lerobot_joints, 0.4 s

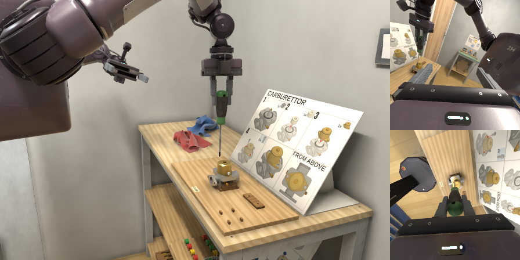R joints 124 9 -124 73 -82 39 -101, 551 -109 264, -6 -11 -99, 90 -43 0, 32. L joints 13 68 -3 112 -63 63 -118, 392 180 326, -14 -99 -7, -94 11 33, 110. Torso joints 739. Base. Camera -20 -769 427, 56 78 -28, 81 -58 1
{"right_j1.pos": 124.2, "right_j2.pos": 9.2, "right_j3.pos": -124.5, "right_j4.pos": 72.8, "right_j5.pos": -82.4, "right_j6.pos": 39.4, "right_j7.pos": -101.0, "right_grip.pos": 29, "left_j1.pos": 13.2, "left_j2.pos": 68.3, "left_j3.pos": -3.1, "left_j4.pos": 111.5, "left_j5.pos": -63.1, "left_j6.pos": 62.9, "left_j7.pos": -118.0, "left_grip.pos": 100, "t1.pos": 739.2, "forward.pos": 0.0, "left.pos": 0.0, "turn_left.pos": 0.0}

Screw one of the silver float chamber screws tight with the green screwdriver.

{"right_j1.pos": 124.1, "right_j2.pos": 8.6, "right_j3.pos": -125.9, "right_j4.pos": 73.4, "right_j5.pos": -80.1, "right_j6.pos": 39.8, "right_j7.pos": -99.4, "right_grip.pos": 0, "left_j1.pos": 13.2, "left_j2.pos": 68.4, "left_j3.pos": -2.9, "left_j4.pos": 111.5, "left_j5.pos": -63.2, "left_j6.pos": 63.0, "left_j7.pos": -117.9, "left_grip.pos": 100, "t1.pos": 738.2, "forward.pos": 0.0, "left.pos": 0.0, "turn_left.pos": 0.0}
